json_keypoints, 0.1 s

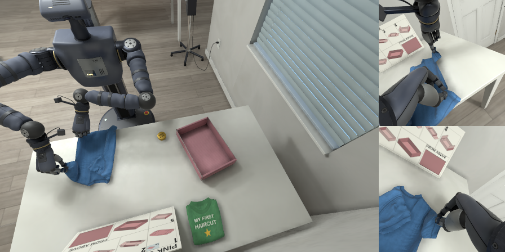R 626 -169 861, 5 14 -99, 100 -8 4, 0, tips 18 38 125, 17 52 126, 6 45 63, -10 43 56, -22 42 51. L 431 -124 835, 2 -26 -97, -99 12 -5, 0, tips 15 -39 123, 17 -55 125, 6 -45 64, -10 -43 56, -22 -42 51. Base. Camera 1004 294 1677, -50 17 -85, 24 97 5
{"right": {"points": [619.8, -185.7, 979.4, 615.6, -168.7, 860.3, 635.5, -170.2, 861.0], "thumb": [17.7, 38.0, 124.8], "index": [16.8, 51.8, 125.7], "middle": [6.2, 45.0, 62.7], "ring": [-10.5, 43.0, 55.7], "little": [-22.0, 41.5, 51.0]}, "left": {"points": [429.1, -92.5, 950.6, 421.5, -122.5, 834.2, 441.4, -124.9, 835.2], "thumb": [15.3, -39.1, 123.3], "index": [16.6, -54.5, 124.6], "middle": [6.2, -44.7, 63.8], "ring": [-10.1, -43.1, 56.1], "little": [-21.9, -41.7, 51.2]}, "base": [0.0, 0.0, 0.000]}

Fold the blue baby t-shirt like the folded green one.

{"right": {"points": [623.0, -149.9, 990.2, 617.6, -149.3, 869.9, 637.5, -150.7, 870.6], "thumb": [16.8, 57.3, 117.2], "index": [19.7, 33.1, 117.8], "middle": [6.2, 44.8, 63.3], "ring": [-10.2, 42.7, 55.7], "little": [-21.5, 41.5, 50.9]}, "left": {"points": [431.5, -66.3, 948.2, 421.9, -111.3, 836.9, 441.7, -113.8, 838.0], "thumb": [15.9, -43.4, 122.1], "index": [17.4, -49.9, 122.9], "middle": [6.2, -44.7, 64.0], "ring": [-10.7, -42.7, 55.8], "little": [-21.5, -41.7, 51.2]}, "base": [-0.1, 0.0, 0.000]}
